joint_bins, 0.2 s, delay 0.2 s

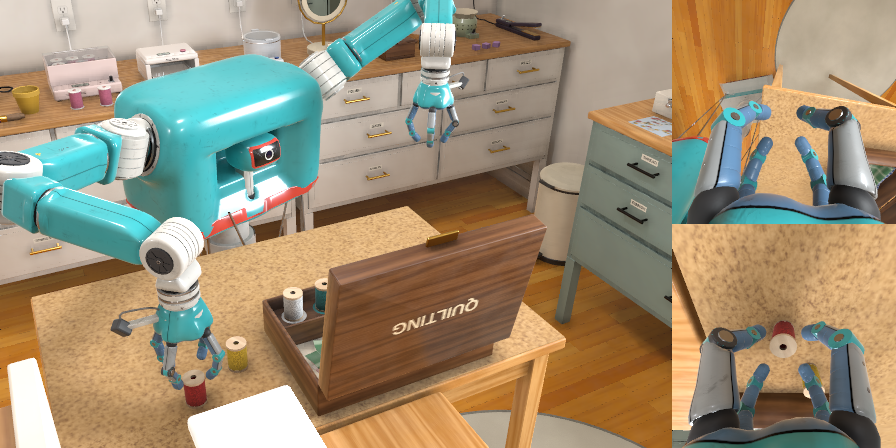R joints 88 85 -86 95 -77 80 92, 478 -439 71, 1 0 -100, -42 91 -1, 55, tips 0 -35 123, 34 0 123, 0 34 123, -34 0 123. L joints 133 86 -110 122 -59 83 89, 364 300 194, 0 0 -100, 82 58 0, 42, tips 0 27 123, 28 0 124, 0 -28 123, -28 0 124. Torso joints 340. Base. Camera 1206 -867 794, -60 62 -50, 72 70 0

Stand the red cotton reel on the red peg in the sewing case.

125 126 127 128 126 125 128 82 128 131 128 126 128 128 128 126 128 130 128 128 128 128 128 128 128 128 128 85 128 128 128 128 128 128 128 128 128 128 128 128 128 128 128 128
